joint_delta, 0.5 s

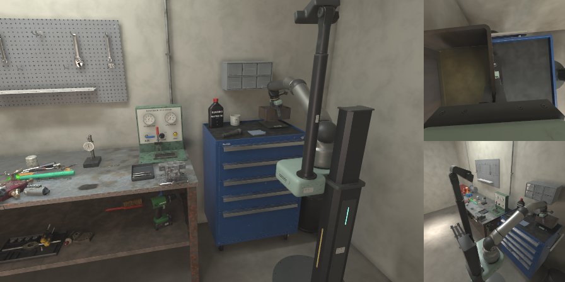R joints 7 57 7 45 -24 79 93, 736 -113 1067, -1 -30 -95, -100 0 1, 4. Torso joints 590. Base. Camera -996 801 1510, 92 -21 -32, -22 -97 -1

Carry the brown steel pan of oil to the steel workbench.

R514344528771482384580496 T499
